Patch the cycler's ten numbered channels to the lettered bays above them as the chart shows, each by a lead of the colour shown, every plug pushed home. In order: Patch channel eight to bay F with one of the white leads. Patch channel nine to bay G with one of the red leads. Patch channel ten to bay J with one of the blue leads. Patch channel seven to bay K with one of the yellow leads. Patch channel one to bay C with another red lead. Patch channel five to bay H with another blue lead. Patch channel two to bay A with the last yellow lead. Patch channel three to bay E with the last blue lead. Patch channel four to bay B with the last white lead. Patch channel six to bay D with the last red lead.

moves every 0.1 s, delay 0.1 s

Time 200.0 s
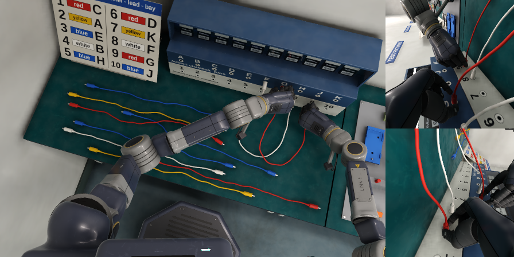C574 R598775345522556580404496529000t516535624i516557626m507545563r490543556l478542551e608720226 L570754353530555578406503534013t515473624i515433625m506456574r490460566l479461559e459740301

R499497499t500498500i500503500 L498498498
R498496496t500497499i500503499 L498497496
R497494492t499493500i499508499m500500502r500499502l500499501 L497495493
R495487489500501500500i499508499m500500504r500498504l501497503 L496492490500499500500
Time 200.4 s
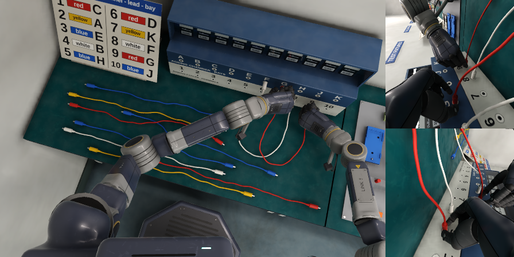C574 R598774344523556580404497529005t516532624i516560626m507545563r490543556l478542551e609718226 L570754352530555578406503534013t515473624i515433625m506456574r490460566l479461559e459740301

R494478486500502500500t499496501i499505500m500499504l500499504 L495489488500497500500
R494469486500504500500m500499507r500497504l500499503 L494487487500495500500
R493459488500507500500r500499505l500501504 L492487489500492500500
R488459491500511500500m499501504r500500505l501499504 L482490493500489500500
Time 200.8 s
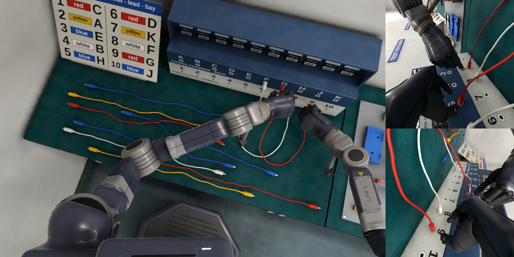C574 R596763339527556579406496534013t515527625i515567626m507543569r490540561l478540555e612711219 L568749348525556579404503528013t515472624i515433625m506456574r490460566l479461559e459742299

R481468493500514500500m499500502l501499504 L466494497499485500500
R477478494500515500500m500500502r500500502 L454498502500483500500
R476486495500515500500m500500502 L449501504500483500500
R477491497501515500500m500500502 L448503505500484500500
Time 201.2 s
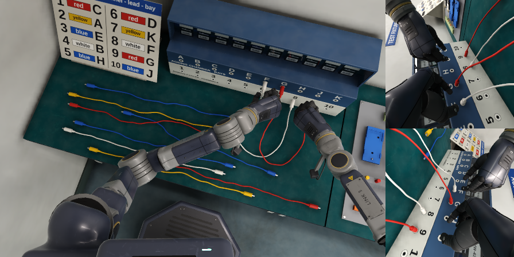C574 R589751336542556571415496553013t515527625i515567626m506543573r490540566l479539559e616688221 L552747348507556583400504506013t515472624i515433625m506456574r490460566l479461559e455748293

R478495497501515499500 L449504505500484500500
R478497498500514499500 L450504506500484501500
R478497499500514500500 L449505506500485501500
R477497500500515500500 L449505507500485501500
